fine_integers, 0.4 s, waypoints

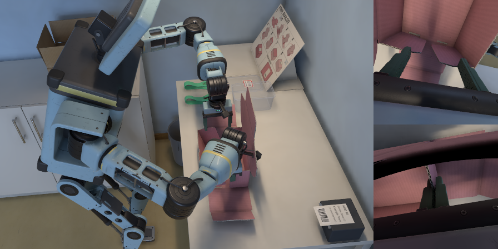R 506 -128 70, 1 1 -100, 13 -99 -1, 3. L 455 100 120, 2 -1 -100, -99 -13 -2, 88. Base. Camera 429 -1000 1172, -7 72 -69, 100 4 -5
50608,-12845,7011,-31261,-2090,-197,263,45453,9956,11987,-23538,20697,-358,8802,0,0,0

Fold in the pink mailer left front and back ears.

50689,-12838,6743,-31247,-2124,-80,452,45819,10144,10289,-23606,20751,-249,8803,-3,-7,-3
